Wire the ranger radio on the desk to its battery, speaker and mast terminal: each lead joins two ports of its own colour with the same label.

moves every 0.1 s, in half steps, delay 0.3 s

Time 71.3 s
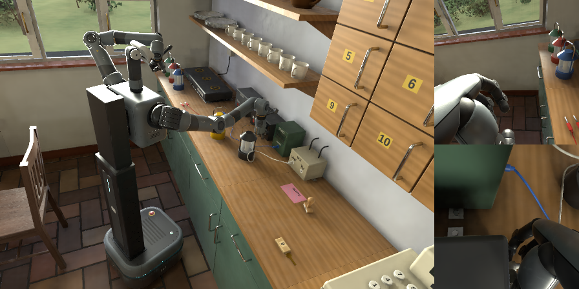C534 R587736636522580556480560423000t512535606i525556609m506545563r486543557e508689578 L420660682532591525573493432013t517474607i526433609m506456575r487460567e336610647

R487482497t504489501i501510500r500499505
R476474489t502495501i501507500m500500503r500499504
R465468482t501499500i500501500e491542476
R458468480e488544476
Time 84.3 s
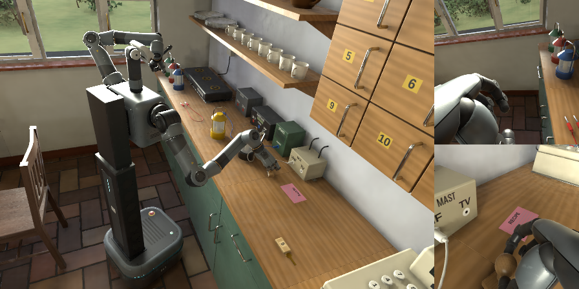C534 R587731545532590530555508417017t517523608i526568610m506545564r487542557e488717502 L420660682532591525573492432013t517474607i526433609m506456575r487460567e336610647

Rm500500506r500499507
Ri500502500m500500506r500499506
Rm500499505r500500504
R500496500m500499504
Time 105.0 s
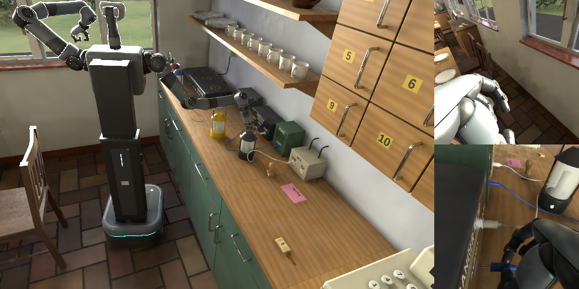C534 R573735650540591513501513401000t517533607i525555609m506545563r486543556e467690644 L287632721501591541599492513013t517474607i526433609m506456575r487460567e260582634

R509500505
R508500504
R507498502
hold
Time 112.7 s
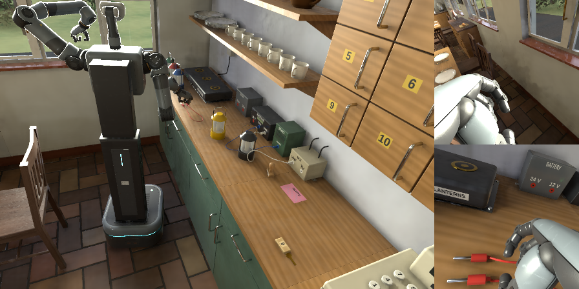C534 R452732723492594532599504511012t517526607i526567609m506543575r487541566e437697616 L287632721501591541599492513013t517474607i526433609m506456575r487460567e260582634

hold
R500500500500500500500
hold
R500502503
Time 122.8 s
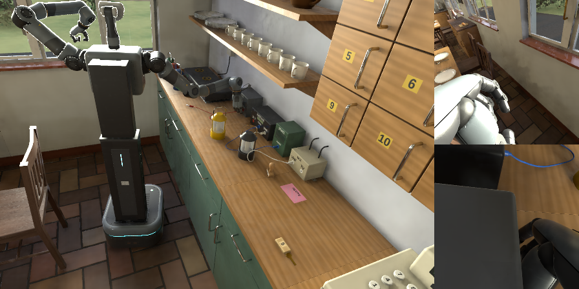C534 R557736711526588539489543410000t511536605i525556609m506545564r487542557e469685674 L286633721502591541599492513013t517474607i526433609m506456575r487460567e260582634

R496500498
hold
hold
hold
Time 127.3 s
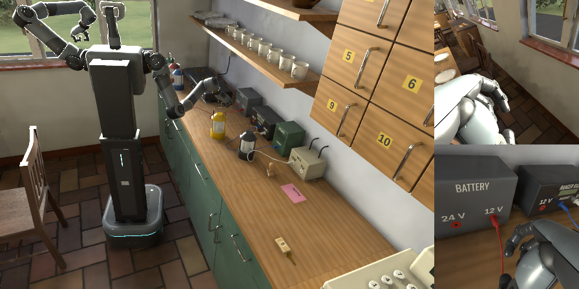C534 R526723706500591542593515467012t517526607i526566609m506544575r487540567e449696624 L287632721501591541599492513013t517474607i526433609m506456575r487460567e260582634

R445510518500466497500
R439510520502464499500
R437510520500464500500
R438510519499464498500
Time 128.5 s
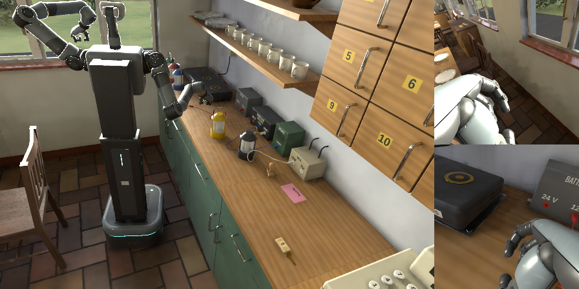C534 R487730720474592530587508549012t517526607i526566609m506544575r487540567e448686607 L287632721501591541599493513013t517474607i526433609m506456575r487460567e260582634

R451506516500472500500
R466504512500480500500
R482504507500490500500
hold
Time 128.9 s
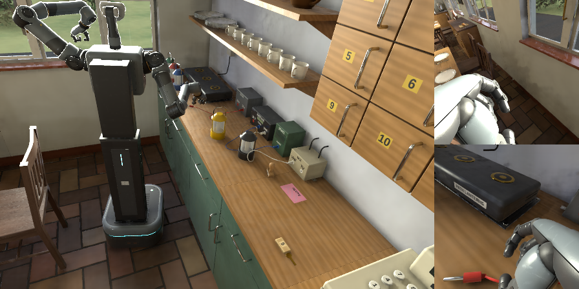C534 R474732724469592523572507569012t517526607i526566609m506544575r487540567e452684607 L287632721501591541599492513013t517474607i526433609m506456575r487460567e260582634

hold
hold
R491516508
R481532515
R481540518
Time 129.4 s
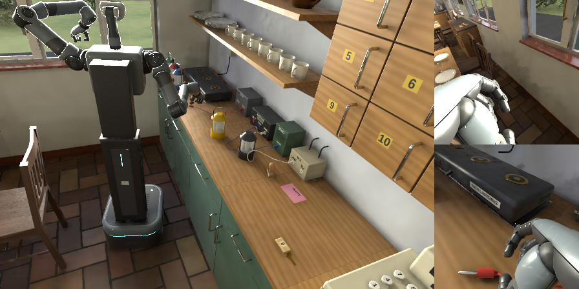C534 R472732725468592522569507572012t517526607i526566609m506544575r487540567e453684607 L287632721501591541599492513013t517474607i526433609m506456575r487460567e260582634

R484540513502500499500
R491532508
R497522503
hold
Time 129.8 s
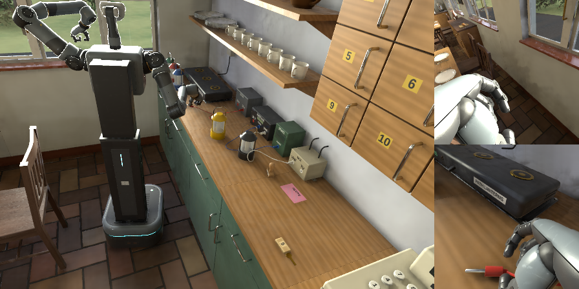C534 R468739728468592522569507572012t517526607i526566609m506544575r487540567e450689611 L287632721501591541599492513013t517474607i526433609m506456575r487460567e260582634

hold
hold
R500502500t501502500i500497500
Rt500505500i499495500
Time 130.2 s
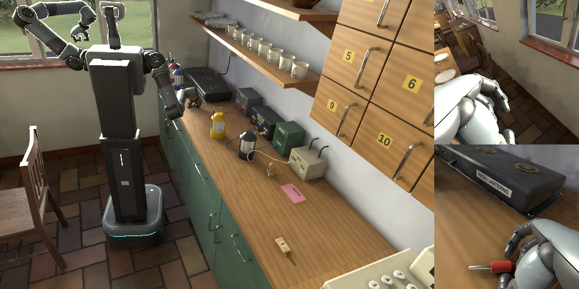C534 R468743728468592522569506572012t517526607i526566609m506544575r487540567e448690611 L287632721501591541599492513013t517474607i526433609m506456575r487460567e260582634

hold
Ri500495500
Ri499495500
Rt500501500i499495500
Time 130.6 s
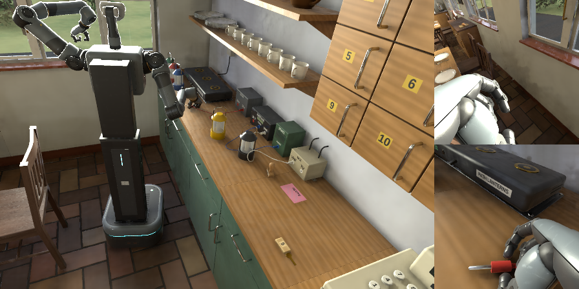C534 R468744728468592522569506572008t517529607i525563609m506544575r487540567e448690611 L287632721501591541599492513013t517474607i526433609m506456575r487460567e260582634

Rt500502500i500499500
Rt501501499i500497498m500500499r500500499
Rt501505497i499494496m500500497r500500497
Rt501508496i499490494
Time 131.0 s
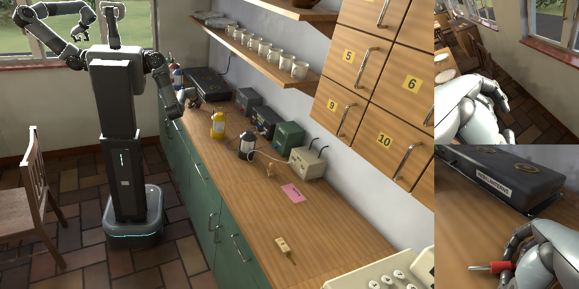C534 R468743728468592522569506572004t517531608i525559609m506544575r487540567e448690611 L287632721501591541599492513013t517474607i526433609m506456575r487460567e260582634

Rt501508496i499492495m500500497r500500497
Rt502510496i499491496m500500497r500500497
Rt502509497i499492497m500500497r500500497
Rt502505499i500495499m500500497r500500497
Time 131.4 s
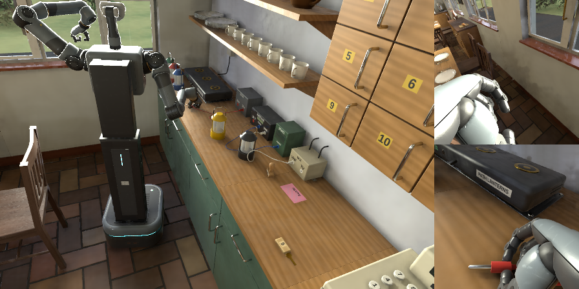C534 R468744728468592522569506572002t517532607i525556608m506544572r487540564e448690611 L287632721501591541599492513013t517474607i526433609m506456575r487460567e260582634

Rt502504499i500497499m500500497r500500497
R500494500m500500497
R502474499500502500500i500496498m500500497r500501497
R505454496m500500497e517486492
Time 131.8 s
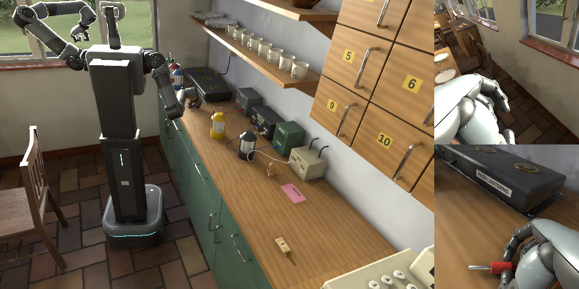C534 R468743728468592522569506572002t517532607i525556609m506544569r487540561e448690611 L287632721501591541599492513013t517474607i526433609m506456575r487460567e260582634

R520440489500508500500
R541438480498518501500t501505498m500501498r500501499
R563454470500526503500
R578470463500532503500t501507497i500494497r500502499
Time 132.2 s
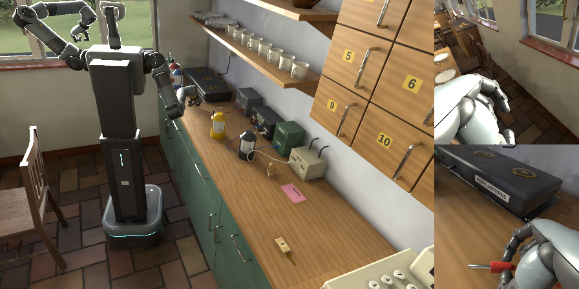C534 R469736728468592523570506571002t517531608i525557609m506544565r487541557e450687609 L287632722501591541599492513013t517474607i526433609m506456575r487460567e260583634

R585478460500536500500
R584480458499538498500t501508497i499493497
R584480458497536500500t502510496i500492496
R585480460498536501500t502511496i499491496e503498500
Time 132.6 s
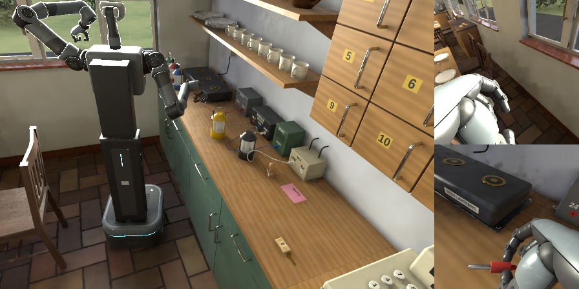C534 R483727720473592529584508554003t517531607i525556609m506545564r486543556e448686606 L287632721501591541599492513013t517474607i526433609m506456575r487460567e260583634

R585480460500536500500t502511495i499490495e505498503
R584480461500536500500e506502508
R581482460498536501500t503511495i499490494e510506512
R581482460498536501500e513506516
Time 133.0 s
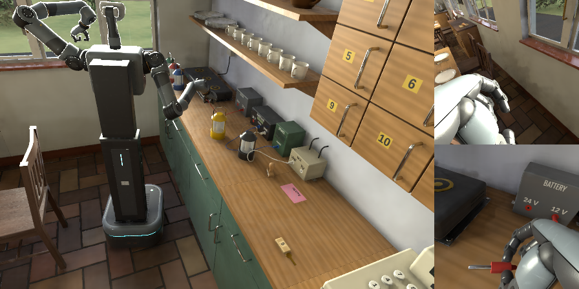C534 R502722711481592535595509529002t516532608i525556609m506545564r486543556e448686606 L287632721501591541599492513013t517474607i526433609m506456575r487460567e260582634

R571488464500536500500e508508517
R559494465499536498500e504510517
R545504466497536500500e499514518
R533510471500536500500e495516519
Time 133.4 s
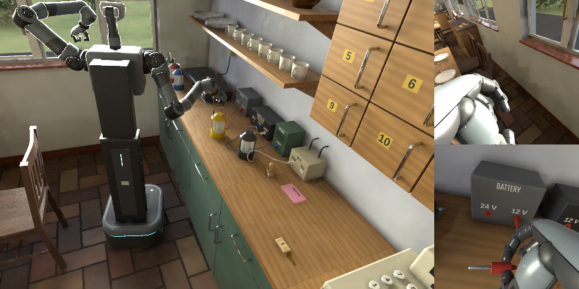C534 R519719703489592538599510505002t516532608i525556609m506545564r486543556e450687608 L287632721501591541599492513013t517474607i526433609m506456575r487460567e260583634

R527514473500538500500t502509496i499492496e492516519
R524514473500536500500t502508496i499493496
R526514474500536500500t502507497i499494497
R526516474500536500500t502505498i499495498
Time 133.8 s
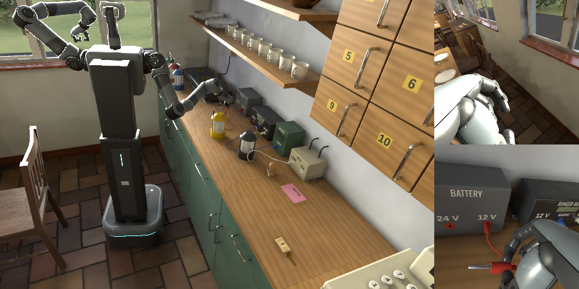C534 R530720695501592540596510474002t516532608i525556609m506545564r486543556e449690613 L287632721501591541599492513013t517474607i526433609m506456575r487460567e260582634

R526516474500536500500t502506497
R524516473500536500500
R524514473500536500500i500495497
R526514474498536501500e510508525
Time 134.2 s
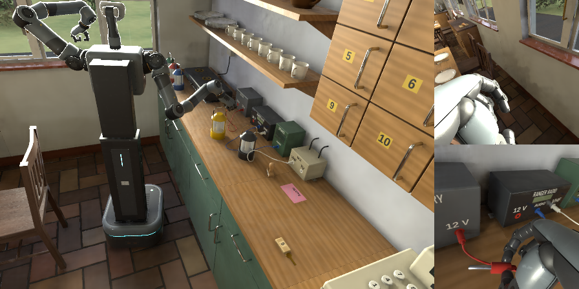C534 R536723689512592538585511448002t516532608i525556609m506545564r486543556e448694618 L287632721501591541599492513013t517474607i526433609m506456575r487460567e260582634

R526514474501536502500
R527514473501536502500
R527516473500536500500
R526514474500536500500
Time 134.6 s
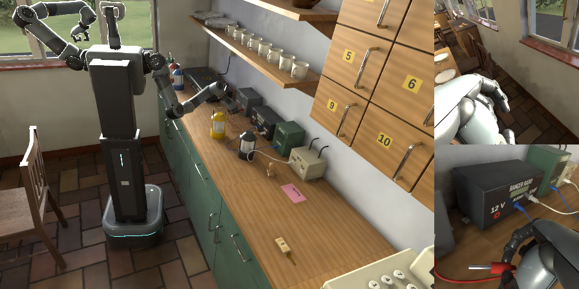C534 R542726682521592534567511427002t516532608i525556609m506545564r486543556e450696624 L287632721501591541599492513013t517474607i526433609m506456575r487460567e260583634

R526514474500536500500
R526516474500536500500
R527516473500536500500e521496529
R527514476500536500500
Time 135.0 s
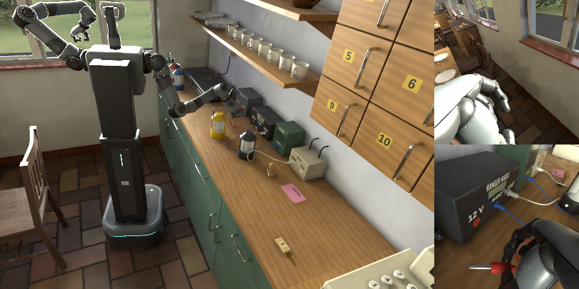C534 R548729676529591528545513411002t516532607i525556609m506545564r486543556e452698632 L287632721501591541599492513013t517474607i526433609m506456575r487460567e260583634

R526514474500536500500
R524514476500534500500i499494497
R519510479500528500500t502507497
R514506486500520500500
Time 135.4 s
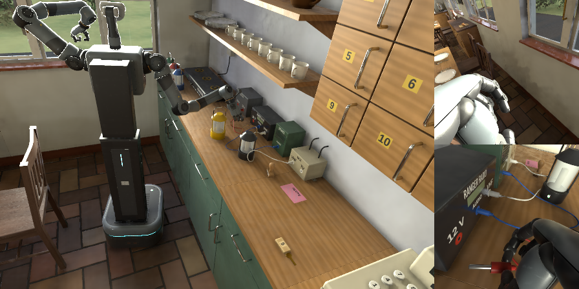C534 R553733671535591520522513403002t516532607i525556609m506545564r486543556e456697637 L287632721501591541599492513013t517474607i526433609m506456575r487460567e260582634

R507502492500510500500t502508497i499493496
hold
R500500500
R500500500
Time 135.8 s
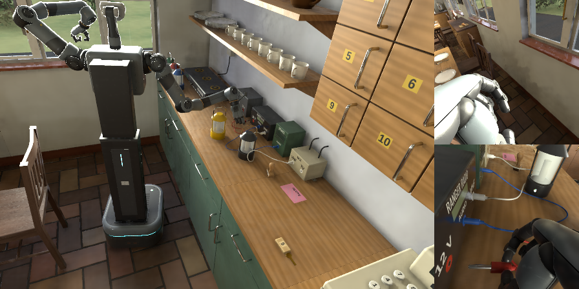C534 R558735666539591513501513401002t517532608i525556609m506545564r486543556e460696643 L287632722501591541599492513013t517474607i526433609m506456575r487460567e260582634

R503500500
R515502506500502503500
R528504513497504505500
R528504513497504505500
R522500508
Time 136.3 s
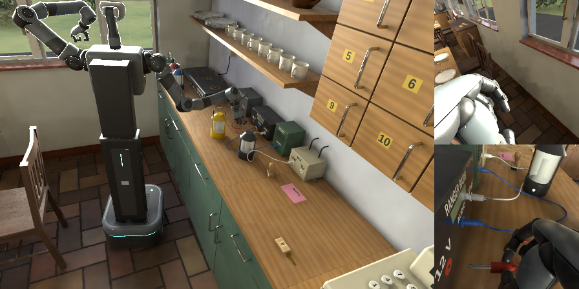C534 R559735666538592512499513401002t517532608i525556609m506545564r486543556e462695645 L287632721501591541599492513013t517474607i526433609m506456575r487460567e260582634

R516498507t502509496i499492496
R515496506
R515498506
R515498506
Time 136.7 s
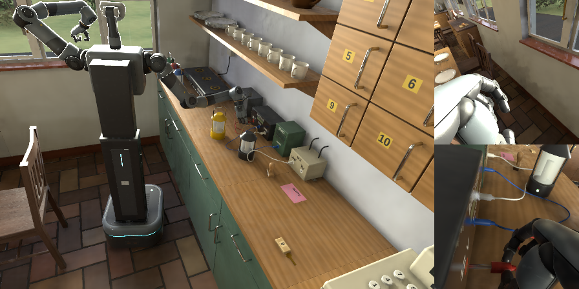C534 R564736668536593510497512401002t517532608i525556609m506545564r486543556e466692650 L287632722501591541599493513013t517474607i526433609m506456575r487460567e260582634

R511500504
R508500504t504510496i499491495
Rt504511495i499490494
hold
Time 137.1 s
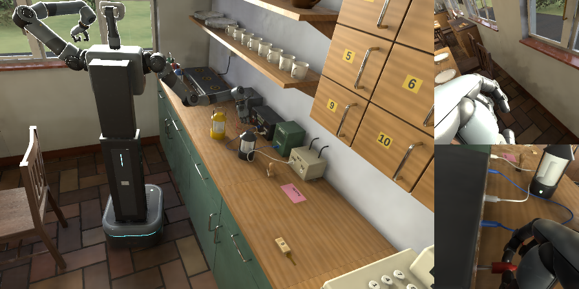C534 R567736669536593510497512401002t515532607i525556609m506545564r486543556e469689652 L287632721502591541599492513013t517474607i526433609m506456575r487460567e260582634

Rt505514494i499488492
R505500503t506520489i499482487r500499501
R509500505t507523487i499480485
R518500509i499479485
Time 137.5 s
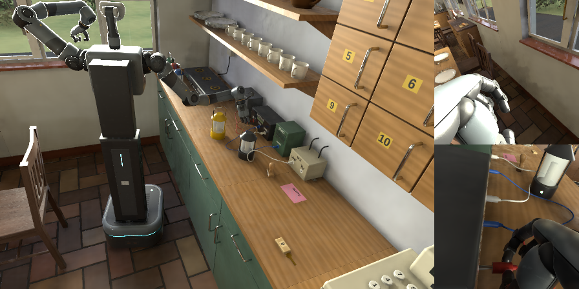C534 R567736669536593510497512401001t515532607i525556609m506545564r486543556e469689653 L287632721502591541599492513013t517474607i526433609m506456575r487460567e260582634

R522500511
R524500514r500501499
R529500517
R528502516
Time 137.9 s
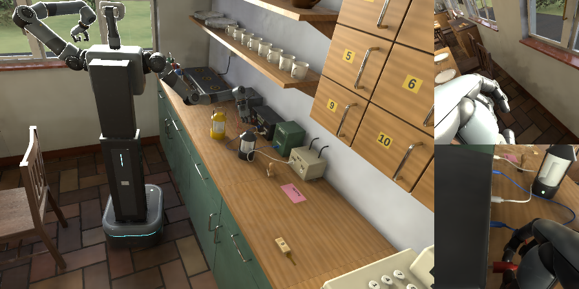C534 R569736670536593509496511401000t514534607i525556609m506545564r487542557e470688654 L287632721501591541599492513013t517474607i526433609m506456575r487460567e260582634

R524500514
R523500512t507521489
R526500513
R524500514
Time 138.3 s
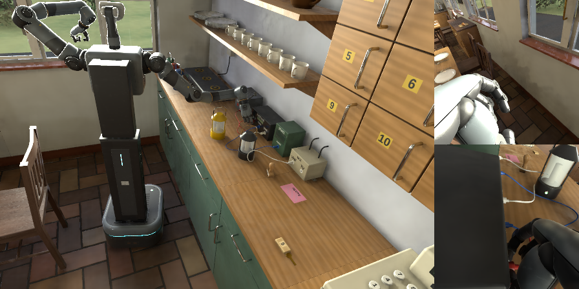C534 R572736671536593509496512401000t513535606i525556609m506545564r486543556e473685658 L286632721502591541599492513013t517474607i526433609m506456575r487460567e260582634

hold
hold
hold
R509500505
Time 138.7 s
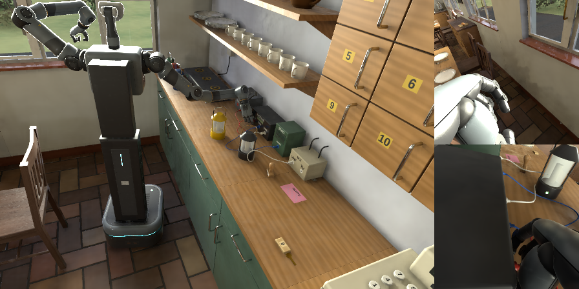C534 R573735672536593509495511401000t510536605i525556609m506545564r486543556e474683660 L286633721502591541599492513013t517474607i526433609m506456575r487460567e260582634

R502500499
R500502500
hold
hold
R501502502
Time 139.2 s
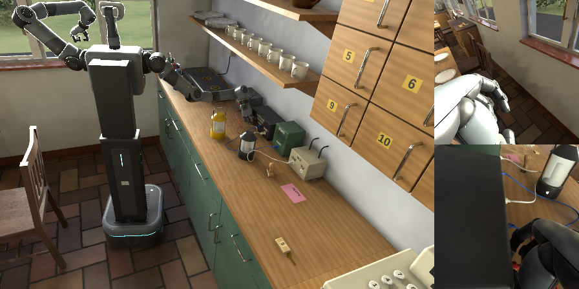C534 R572735672536593510496512401000t511536606i525556609m506545564r486543556e473685658 L287632721501591541599492513013t517474607i526433609m506456575r487460567e260582634

Rt507515493i499483489
R501500502t502505498i499494497
Rt500499500i500501500
R501498502t500499500
R501498502t500498500i500502500
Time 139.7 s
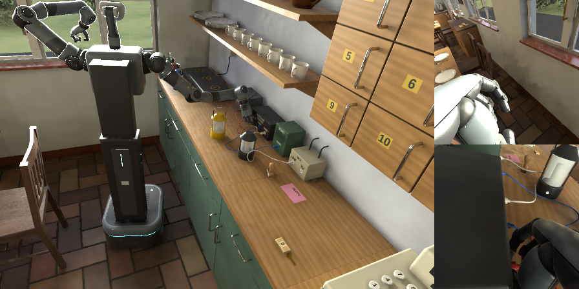C534 R572735672536593510496512401000t511536606i525556609m506545564r486543556e473685658 L287632721501591541599492513013t517474607i526433609m506456575r487460567e260582634

R496490498t500498500
R488480494t501494501i500506499m500500502r500499502
R469470487t504492502i501509499m500499505r500498505e483520463
R447462479t505494501i501507499m500500506r500497506
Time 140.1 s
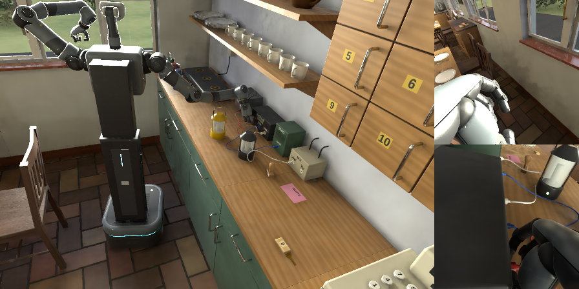C534 R572735672536593510497512401002t511534606i525559610m506545564r486543556e473685657 L287632721501591541599493513013t517474607i526433609m506456575r487460567e260582634

R433460471m500500506r500498507
R432462470t503499500m500500506r500499505
R444472475r500500504
R461482483m500500503
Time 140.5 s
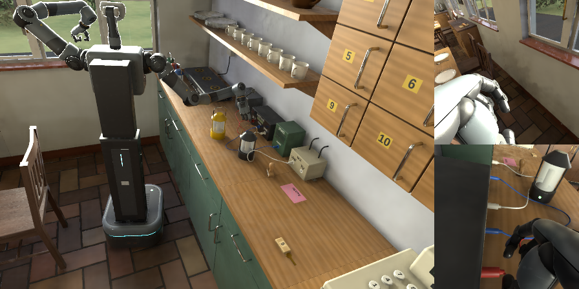C534 R564727669536593510497512401012t515527607i526566609m506544569r487541561e466692647 L287632721501591541599493513013t517474607i526433609m506456575r487460567e260582634

R480492491
Rm500500501r500500501
hold
hold
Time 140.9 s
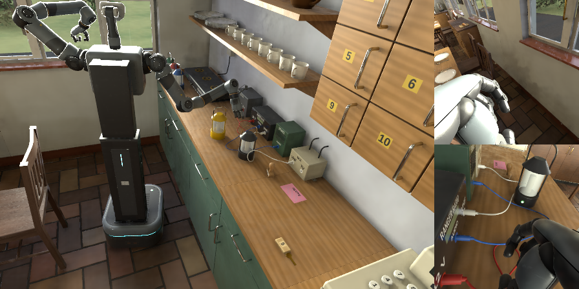C534 R553722664537593510497512401013t517526607i526567609m506544574r487540566e460695642 L287632721501591541599493513013t517474607i526433609m506456575r487460567e260582634

R483492514500496500500t500497500i500503500
R464482529500492497500t500491501i501509501
R449474541499488496500t500487503i501514504e475512492
R436468551499486496500t500488505i501512505e474514493
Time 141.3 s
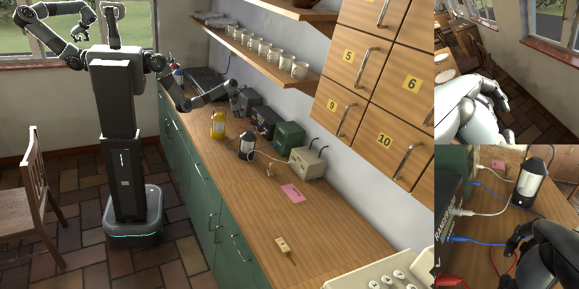C534 R552722664536593510497512401013t517526607i526567609m506544575r487540567e459696642 L287632721501591541599493513013t517474607i526433609m506456575r487460567e260582634

R431466555501484494500
R431466555500484497500e457524527
R433466557499484496500e441530558
R431466558499484496500e433528567
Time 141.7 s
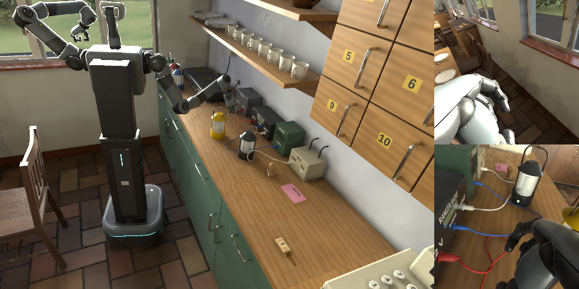C534 R542716673538592513506512401031t517514610i527579612m506544575r487540567e455698641 L287632721501591541599493513013t517474607i526433609m506456575r487460567e260582634

R431466558499484496500e436520561
R433466557499484496500e441514555
R433466554501484494500e445510547
R436468551501484494500e450506540
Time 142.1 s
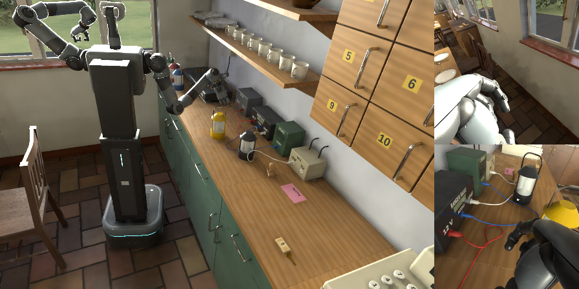C534 R527709686539590518519511402035t517511613i527581614m506544575r487540567e443704651 L287632721501591541599493513013t517474607i526433609m506456575r487460567e260582634

R450474543499488496500e463502530
R465482530499492498500e476498522
R481492515
hold
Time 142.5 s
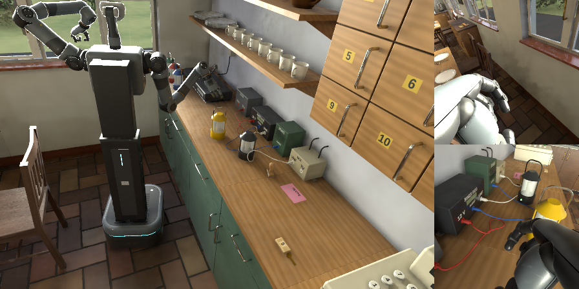C534 R513701698541589523531510406035t517511613i527581614m506544575r487540567e431706661 L287632721501591541599493513013t517474607i526433609m506456575r487460567e260583634

hold
hold
hold
hold
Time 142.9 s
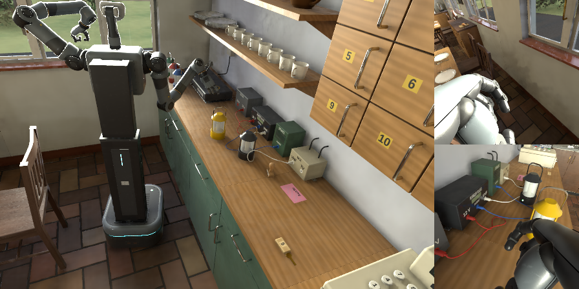C534 R508699702540588524535509407035t517511613i527581614m506544575r487540567e428706664 L287632721501591541599493513013t517474607i526433609m506456575r487460567e260582634

hold
hold
hold
hold
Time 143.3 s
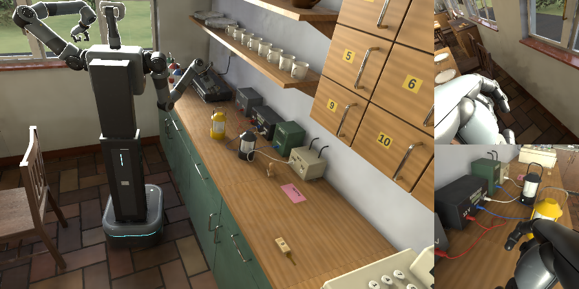C534 R508699702540588524534509407035t517511613i527581614m506544575r487540567e428706664 L287632722501591541599492513013t517474607i526433609m506456575r487460567e260582634

hold
hold
hold
hold
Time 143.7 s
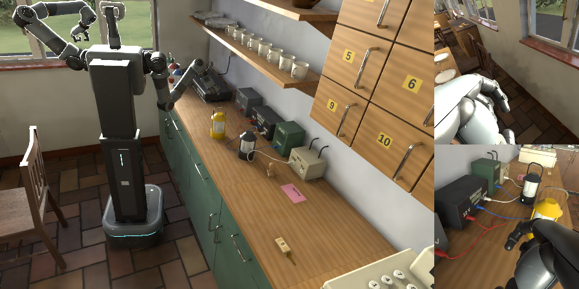C534 R508699702540588524534509407035t517511613i527581614m506544575r487540567e428706664 L287632721501591541599492513013t517474607i526433609m506456575r487460567e260582634

hold
hold
hold
hold
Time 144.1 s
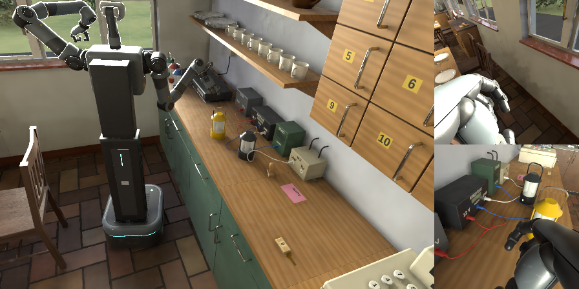C534 R508699702540588524534509407035t517511613i527581614m506544575r487540567e428706664 L287632721501591541599492513013t517474607i526433609m506456575r487460567e260582634

done
